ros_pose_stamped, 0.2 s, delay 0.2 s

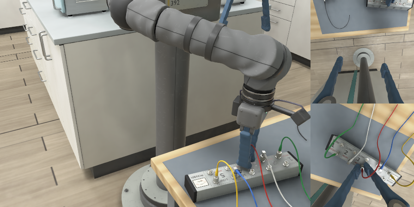R 687 -176 54, 0 0 -100, 54 -84 0, 10. L 416 2 262, 0 0 -100, -24 -97 0, 124. Camera 1103 -607 546, -77 37 -52, 43 90 -1
right_pose: {position: {x: 0.6873, y: -0.1763, z: 0.0541}, orientation: {x: 0.960, y: 0.280, z: 0.002, w: 0.000}}
right_gripper: {position: 0.0102}
left_pose: {position: {x: 0.4160, y: 0.0021, z: 0.2620}, orientation: {x: 0.993, y: -0.120, z: 0.000, w: 0.001}}
left_gripper: {position: 0.1240}

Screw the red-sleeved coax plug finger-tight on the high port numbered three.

right_pose: {position: {x: 0.6873, y: -0.1763, z: 0.0542}, orientation: {x: 0.977, y: -0.211, z: 0.002, w: 0.001}}
right_gripper: {position: 0.0003}
left_pose: {position: {x: 0.4160, y: 0.0022, z: 0.2620}, orientation: {x: 0.993, y: -0.120, z: 0.000, w: 0.001}}
